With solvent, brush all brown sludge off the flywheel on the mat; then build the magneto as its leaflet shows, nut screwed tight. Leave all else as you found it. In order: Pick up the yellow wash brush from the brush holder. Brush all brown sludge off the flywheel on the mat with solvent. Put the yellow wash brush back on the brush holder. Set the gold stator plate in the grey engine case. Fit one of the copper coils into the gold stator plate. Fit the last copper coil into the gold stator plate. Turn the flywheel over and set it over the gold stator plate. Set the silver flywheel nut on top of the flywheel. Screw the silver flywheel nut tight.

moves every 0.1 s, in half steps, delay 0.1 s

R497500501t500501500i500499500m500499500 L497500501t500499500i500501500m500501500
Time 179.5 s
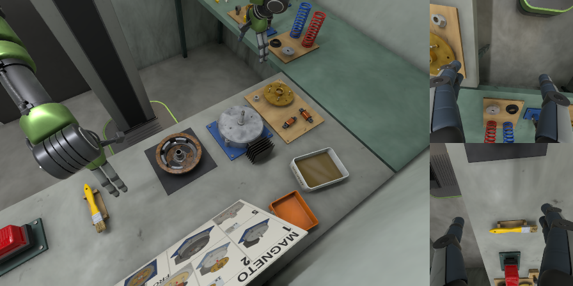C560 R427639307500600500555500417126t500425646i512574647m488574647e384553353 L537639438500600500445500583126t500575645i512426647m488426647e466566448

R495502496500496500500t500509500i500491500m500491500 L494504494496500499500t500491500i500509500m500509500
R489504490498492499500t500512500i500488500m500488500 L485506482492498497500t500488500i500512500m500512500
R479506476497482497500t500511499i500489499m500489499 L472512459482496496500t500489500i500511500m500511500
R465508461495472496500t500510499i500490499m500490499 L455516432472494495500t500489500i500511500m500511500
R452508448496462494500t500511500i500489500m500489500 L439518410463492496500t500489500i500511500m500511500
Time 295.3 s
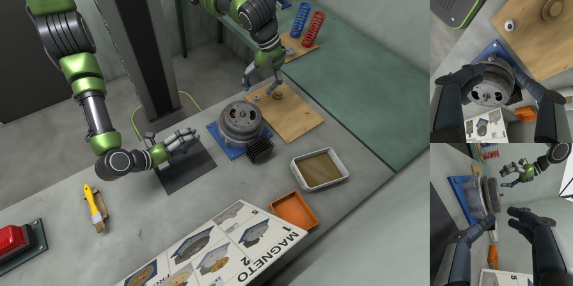C560 R484642334586496550499400493020t500481645i512518647m488519647e407586375 L538635381490599487598507480051t500533646i512469647m488463647e489598467

L513530542511450497500t500494500i500505500m500513500
L514530541511450497500t500495500i500505500m500506500
L513528538509450497500m500506500
L511528535509450497500t500492498i500505499m500505499
L511530531509450497500t500486495i500510497m500511497
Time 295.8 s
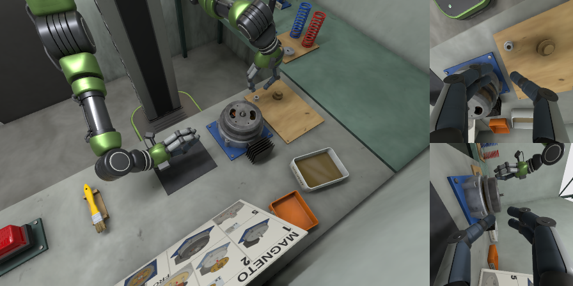C560 R484642334586496550499400493020t500481645i512518647m488519647e407586375 L541641389496600492599506514029t500523646i512478647m488476647e488598467

L509534528511450497500t500501500i500499500m500502500
L508536526511452497500i500497501
L507538523511456497500
L506532521509464497500
L503524516506472496500
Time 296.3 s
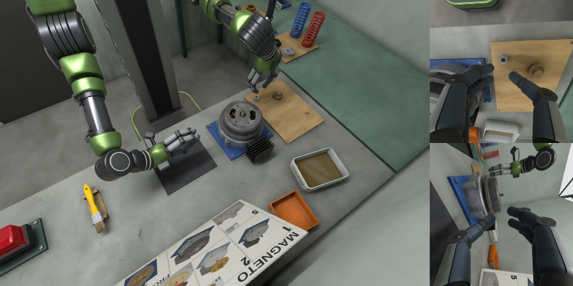C560 R484642334586496550499400493020t500481645i512518647m488519647e407586375 L543647394499600498589502545025t500522645i512479646m488480647e489598465

L501514509
L501508504
hold
hold
hold
hold
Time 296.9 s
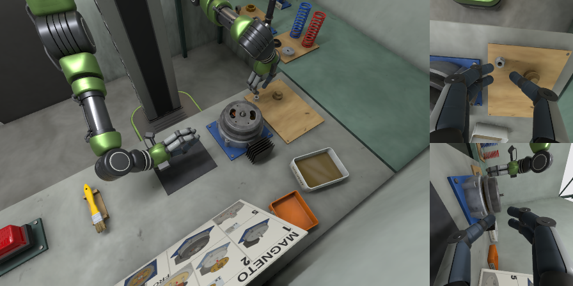C560 R484642334586496550499400493020t500481645i512518647m488519647e407586375 L543650395501600500585500553026t500522646i512479647m488479647e490597463

hold
L497502501
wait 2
L497510501501500503500
L497522501
L497538501
L497552503
L497556503500498500500
L495554503t500496500i500504500m500505500
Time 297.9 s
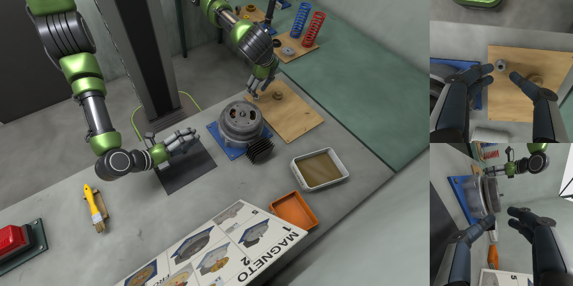C560 R484642334586496550499400493020t500481645i512518647m488519647e407586375 L543654395500600500585500553026t500522646i512479647m488479647e490597463

L497542501t500495500i500505500
L497532501t500495500i500505500m500506500
Lt500499500i500501500m500501500
Lt500494498i500504499m500505498
L499498502t500490496i500507497m500508497
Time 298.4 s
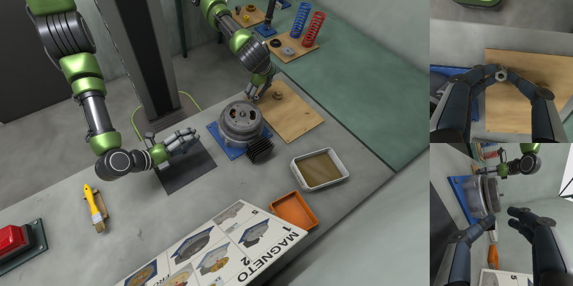C560 R484642334586496550499400493020t500481645i512518647m488519647e407586375 L543662395500600500584500554017t500518646i512484647m488485647e490597462

L499492502
L499490502i500506498
Lm500507498
hold
hold
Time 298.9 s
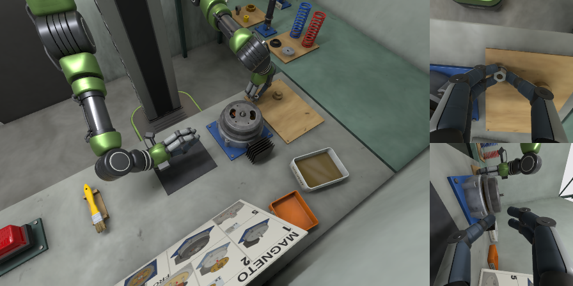C560 R484642334586496550499400493020t500481645i512518647m488519647e407586375 L543661395500600500584500554011t500514644i512486646m488487646e490597463

hold
R499496502 L499498502
R499486502e500484500 L499486502e500484500
R499470502e500466500 L499470502e500466500
R499450502e499452502 L499450502e500450500
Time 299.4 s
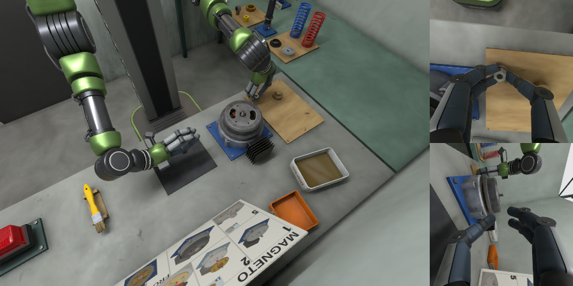C560 R484641334586496550499400492020t500481645i512518647m488519647e407586375 L543660395500600500584500554011t500514644i512486646m488487646e490597463

R499434502e497448508 L499434502e500444500
R499434502e497446508 L499434502e500442500
R499436502e498446506 L499436502e500442500
R499442502e499444502 L499444502e500442500
R499442502e500444500 L499444502e500444500
